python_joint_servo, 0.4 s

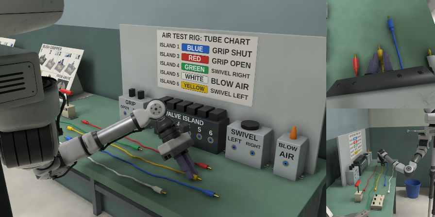R joints -67 53 77 114 94 88 43, 689 -51 16, 5 -61 -79, -100 -9 0, 14. Torso joints 610. Base. Camera 16 -583 521, 68 66 -33, 69 -72 -1
arm.servo_j([-1.166, 0.928, 1.337, 1.987, 1.634, 1.531, 0.756])
arm.gripper.move(0.014)
torso.move(0.610)
base.move(0.000, 0.000, 0.000)

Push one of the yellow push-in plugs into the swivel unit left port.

arm.servo_j([-1.139, 0.960, 1.301, 1.979, 1.602, 1.541, 0.735])
arm.gripper.move(0.000)
